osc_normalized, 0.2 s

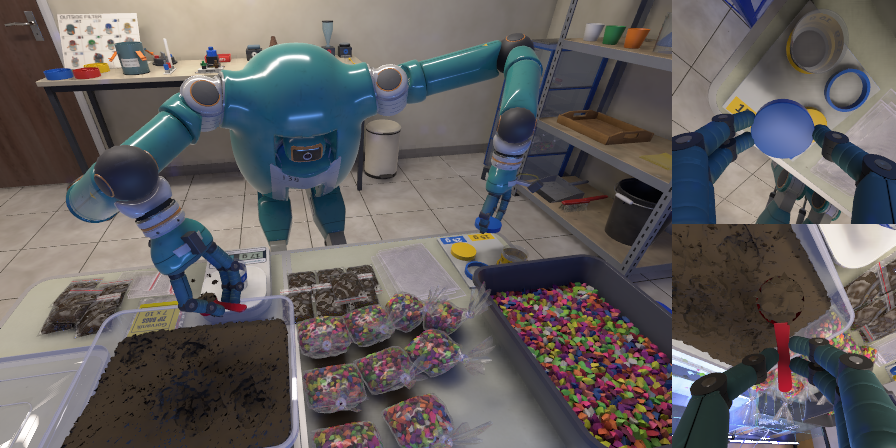R 595 -215 160, 20 35 -91, -75 65 9, 8, tips 0 -13 145, 12 12 146, -12 12 146. L 419 396 99, 1 0 -100, 59 -80 1, 53, tips 0 35 145, 12 -35 146, -12 -35 147. Base. Camera 1019 -132 576, -80 19 -56, 24 97 -1

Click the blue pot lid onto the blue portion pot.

[-0.279, 0.095, 0.023, 0.053, -0.019, -0.041, 1.00, 0.000, 0.000, 0.000, 0.000, 0.000, 0.000, 0.000, 0.000, 0.000, 0.001, -0.285, 0.141, 0.000, 0.000, 0.000, 0.40, 0.000, 0.000, 0.000, 0.000, 0.000, 0.000, 0.000, 0.000, 0.000, 0.000, 0.000, 0.000]
